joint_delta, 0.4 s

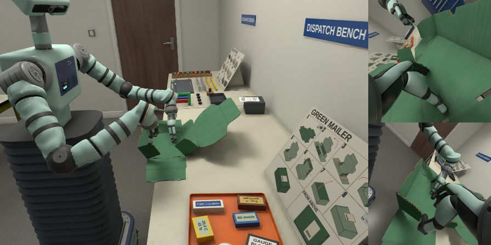R joints 29 37 -21 104 101 -94 -9, 434 -141 100, -1 8 -100, 23 97 7, 28, tips 13 12 90, 13 68 92, 5 37 62. L joints 42 23 -34 73 92 -78 -35, 504 60 11, 6 -5 -100, -10 99 -6, 81, tips 13 13 101, 18 -89 104, 3 -90 105. Torso joints 299. Base. Camera 562 -1056 585, 0 91 -41, 100 -2 -5

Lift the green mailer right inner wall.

R380531653380673510280499t500499500i500500500m501500500 L503494494481497496491500t498501499i500500500m503500501 T499 B500500500
